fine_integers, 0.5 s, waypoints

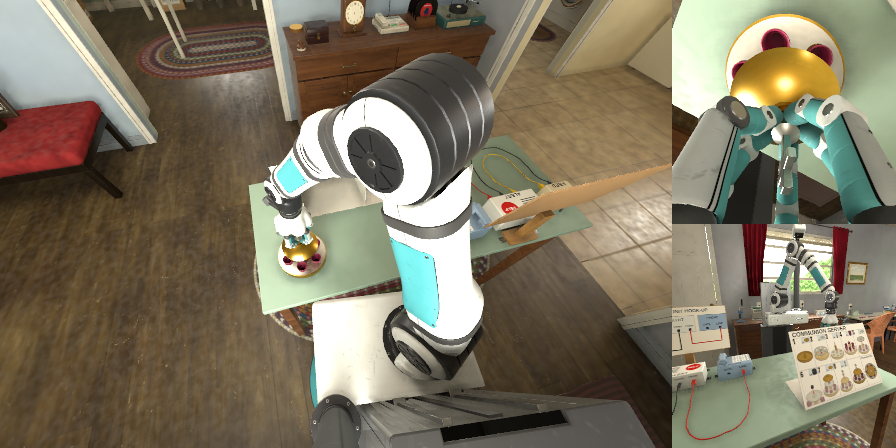R 400 255 141, 0 0 -100, -13 -99 0, 17, tips 0 -16 146, 15 -7 145, 14 11 145, -6 15 145, -13 -6 145. Base. Camera 9 181 836, 52 -6 -85, -12 -99 0
40024,25530,14065,31305,-2045,-67,1726,0,-1557,14551,1539,-734,14506,1420,1077,14521,-573,1546,14545,-1347,-605,14476,0,0,0

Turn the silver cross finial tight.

40100,25396,13890,31286,-2306,-64,496,0,-1680,14559,1643,-726,14511,1494,1098,14527,-511,1536,14559,-1371,-620,14402,-2,5,-1
